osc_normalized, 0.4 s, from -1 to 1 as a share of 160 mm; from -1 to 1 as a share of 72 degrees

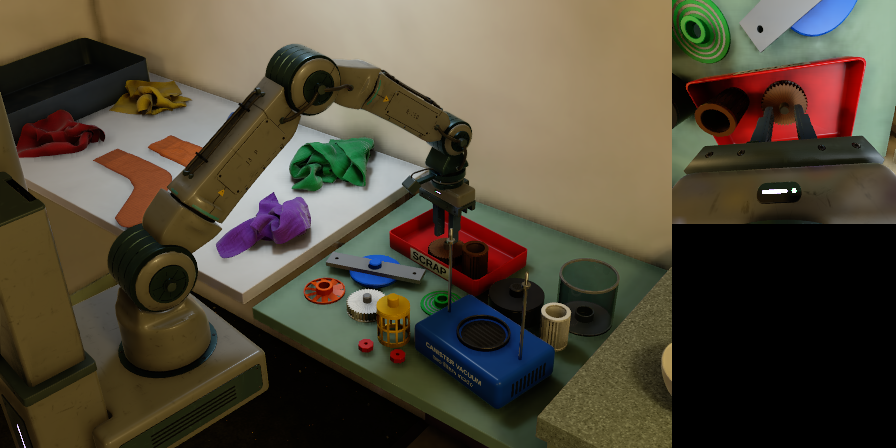R 656 -92 841, 1 0 -100, 7 100 0, 29. Base. Camera -426 -1059 1792, 54 65 -54, 75 -66 -5

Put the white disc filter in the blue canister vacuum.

[-0.479, -0.015, 0.110, 0.000, 0.000, 0.000, 0.47, 0.000, 0.000, 0.000]
